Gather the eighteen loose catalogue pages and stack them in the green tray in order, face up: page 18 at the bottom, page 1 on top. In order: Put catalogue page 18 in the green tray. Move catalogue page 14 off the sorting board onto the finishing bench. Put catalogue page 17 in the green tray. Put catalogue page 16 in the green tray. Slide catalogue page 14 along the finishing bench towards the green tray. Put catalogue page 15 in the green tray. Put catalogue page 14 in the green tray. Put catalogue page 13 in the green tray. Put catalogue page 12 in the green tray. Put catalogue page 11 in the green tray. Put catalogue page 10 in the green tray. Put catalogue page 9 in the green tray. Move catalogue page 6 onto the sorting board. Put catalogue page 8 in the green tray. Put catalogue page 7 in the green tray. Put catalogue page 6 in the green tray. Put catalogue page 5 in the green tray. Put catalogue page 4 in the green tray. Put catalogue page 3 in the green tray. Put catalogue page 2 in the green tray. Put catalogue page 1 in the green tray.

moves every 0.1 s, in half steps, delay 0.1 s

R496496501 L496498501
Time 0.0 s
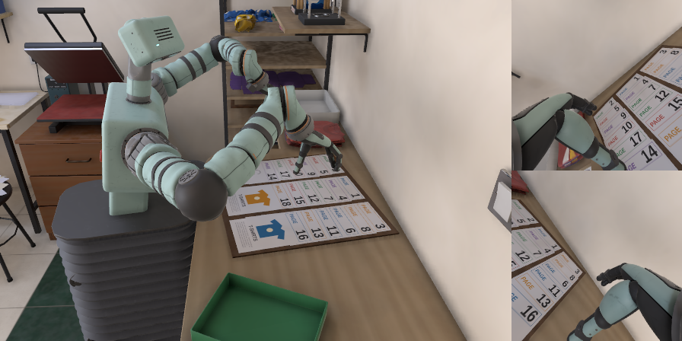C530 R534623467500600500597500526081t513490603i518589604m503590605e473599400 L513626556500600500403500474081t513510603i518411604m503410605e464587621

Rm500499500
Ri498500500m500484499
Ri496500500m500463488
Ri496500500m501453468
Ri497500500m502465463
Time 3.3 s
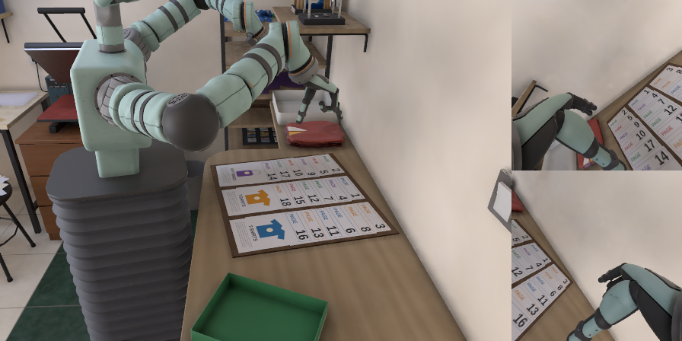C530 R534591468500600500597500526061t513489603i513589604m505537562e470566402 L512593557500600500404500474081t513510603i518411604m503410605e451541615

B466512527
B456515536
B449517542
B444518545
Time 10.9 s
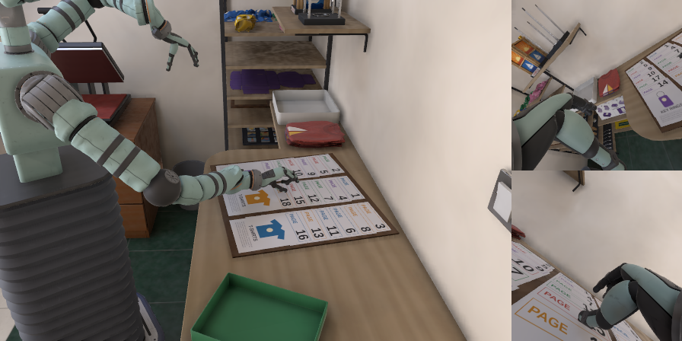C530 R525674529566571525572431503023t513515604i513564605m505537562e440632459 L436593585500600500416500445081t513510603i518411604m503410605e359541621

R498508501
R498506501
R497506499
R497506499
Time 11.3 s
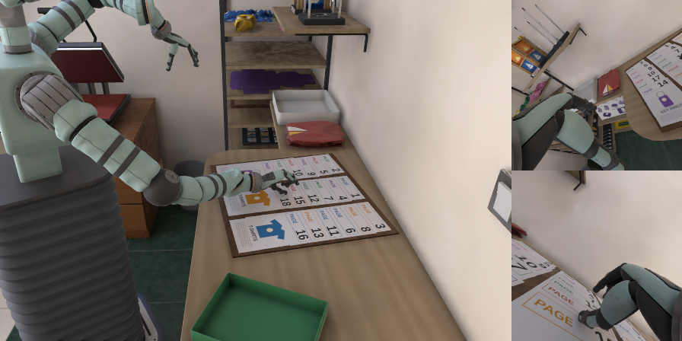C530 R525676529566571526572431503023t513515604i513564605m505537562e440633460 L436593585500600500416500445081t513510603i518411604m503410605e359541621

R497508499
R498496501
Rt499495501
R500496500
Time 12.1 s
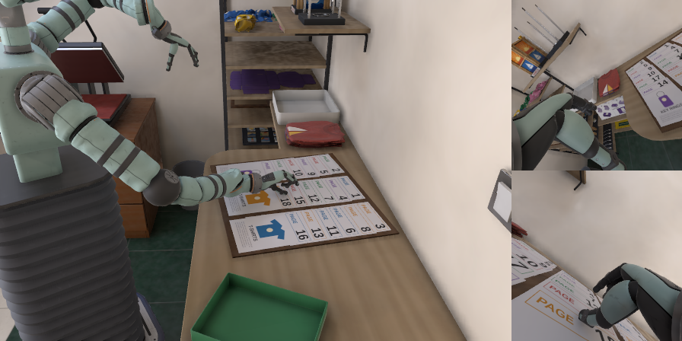C530 R525676529566571525572431503021t513517604i513564605m505537562e439633461 L436593585500600500416500445081t513510603i518411604m503410605e359541621

Rt499496500
R499498496
R487498494
R470498491t498495500
R449496487
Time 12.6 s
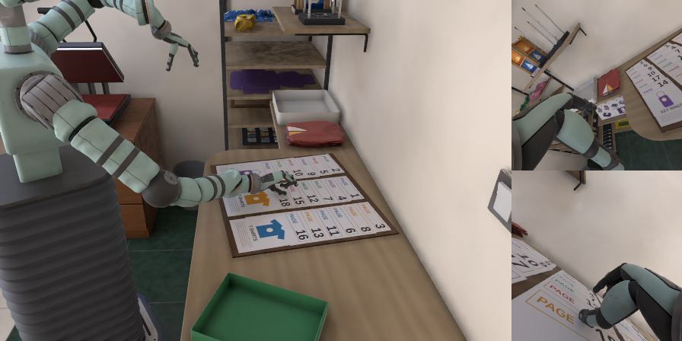C530 R523676528566571525572431503021t513517604i513564605m505537562e439634460 L436593585500600500416500445081t513510603i518411604m503410605e359541621

R436498485
R429498483t499495501
R427498484
R427498484
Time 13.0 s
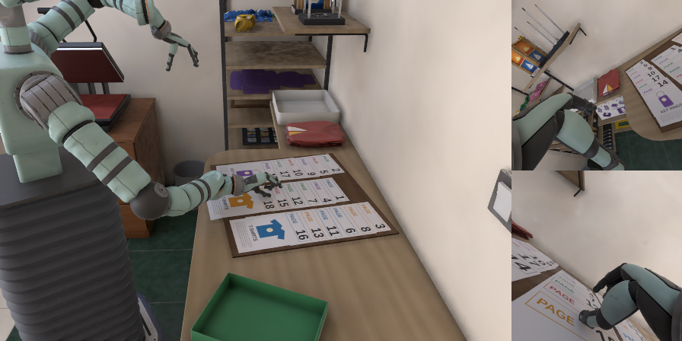C530 R509676525566571525572431503022t512516604i513564605m505537562e434636450 L436593585500600500416500445081t513510603i518411604m503410605e359541621

R429498483t499494501
R446488489t499494500
R468474494
R464472493501502497500t500498500
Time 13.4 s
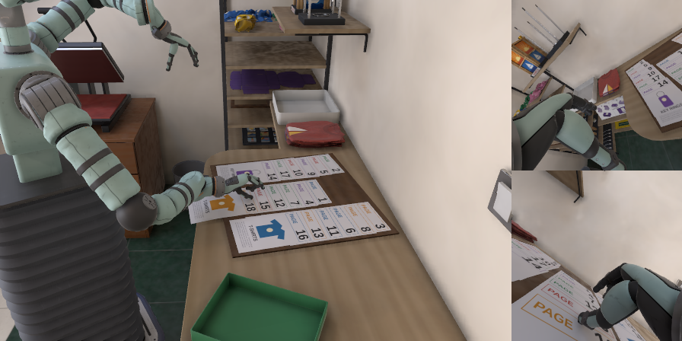C530 R497675522566571526572431503025t512512605i513564605m505537562e429638443 L436593585500600500416500445081t513510603i518411604m503410605e359542621

R436486485503506495500t501503500
R415494484504508492500e458522480
R410496482503508491500t501503500
R410498482501508491500
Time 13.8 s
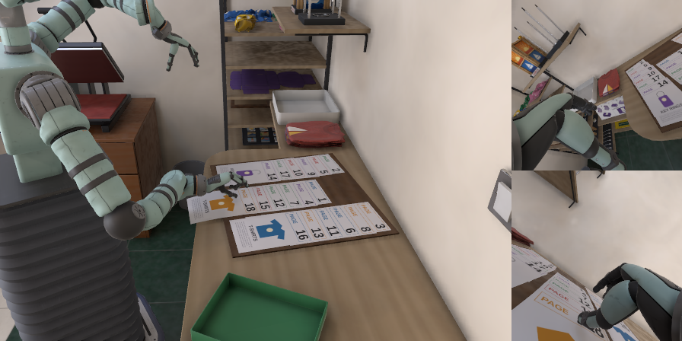C530 R480672518570567524569428498024t512514605i513564605m505537562e419642437 L436593585500600500416500445081t513510603i518411604m503410605e359541621

R410500483502506493500
R410500483503506491500
R410500482503508491500
R410498482501508491500
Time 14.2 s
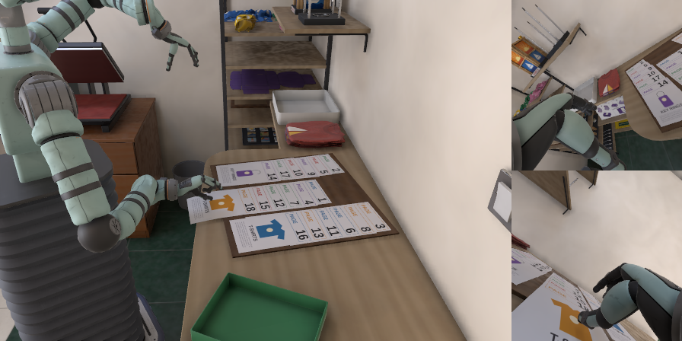C530 R463672514575563521565424494023t513514605i513564605m505537562e408647434 L436593585500600500416500445081t513510603i518411604m503410605e359542621

R410498483501508491500
R421514484502506493500
R439536487
R466550494
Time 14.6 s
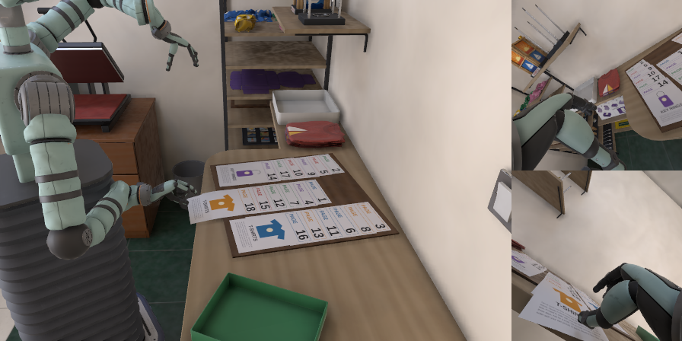C530 R445675511579559518561421490023t513514605i513564605m505537562e392651432 L436593585500600500416500445081t513510603i518411604m503410605e360542621

R496554499e509506516
R525540504
R547516510501500502500
R541500510
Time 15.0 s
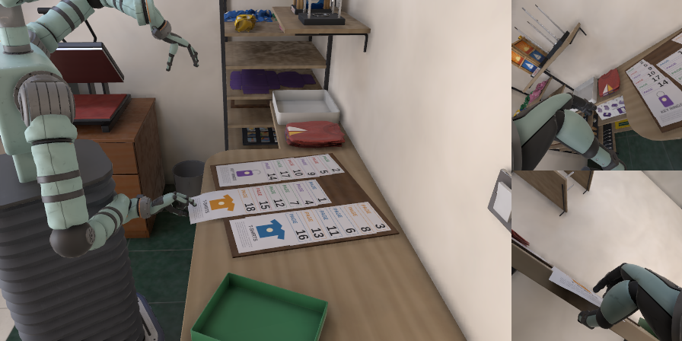C530 R447685511579558518561421490023t513514605i513564605m505537562e392652435 L436593585500600500416500445081t513510603i518411604m503410605e360542621

R516496505
hold
R497494499
Rt500501500i500499500
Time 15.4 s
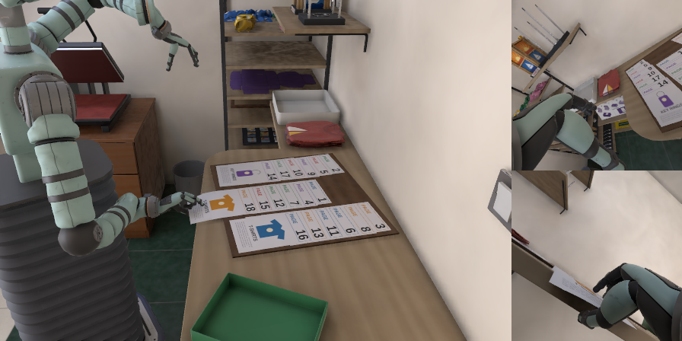C530 R451685512579559518561421490023t513514605i513564605m505537562e396652437 L436593585500600500416500445081t513510603i518411604m503410605e360542621

R499494496t500506500i500495500
R500490494500498500500
R500484494t500506500i500495500
R496476495t500506500i500494500
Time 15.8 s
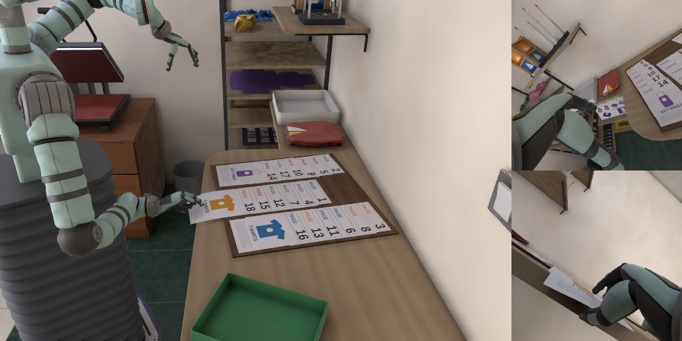C530 R451683511578559519561422491017t513519605i513560606m505537562e396651435 L436593585500600500416500445081t513510603i518411604m503410605e360542621

R495472497t500506500i500494500
R496472499t500505500i500494500
R496476499t500506500i500494500
R496480499t500506500i501494500
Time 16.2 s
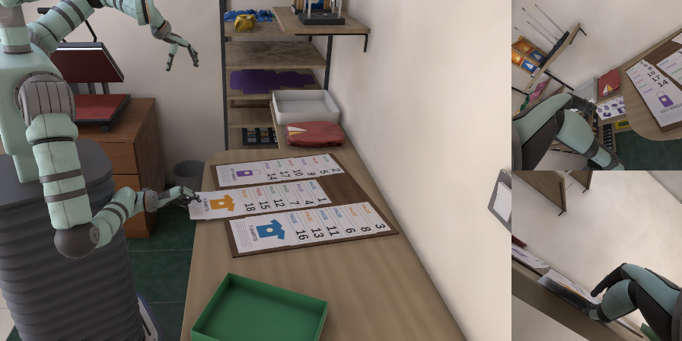C530 R450678511578559519562422491007t513525605i513553606m505537562e395650433 L436593585500600500416500445081t513510603i518411604m503410605e360542621

R497482499t500506500i501494500
R497486499t500506500i501494500
R496490499t500506499i501494499
R496490499t500507500i501494499
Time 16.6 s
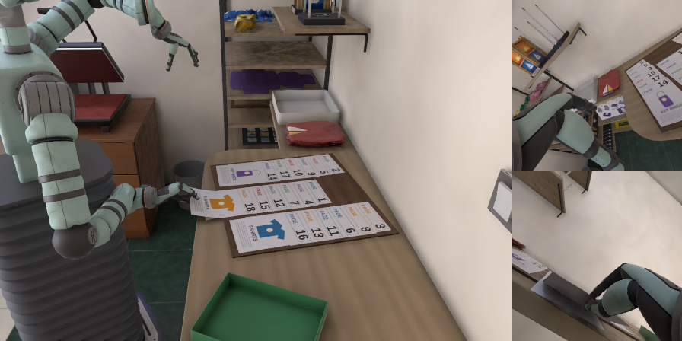C530 R450675511578559519561422491000t513532605i514546606m505537562e395650432 L436593585500600500416500445081t513510603i518411604m503410605e360542621

R497488499t500506500i501494499
R498488501t500507499
R503476501501500496500t500507498
R507456502501500491500t501509497i501492497m500500499e511496496
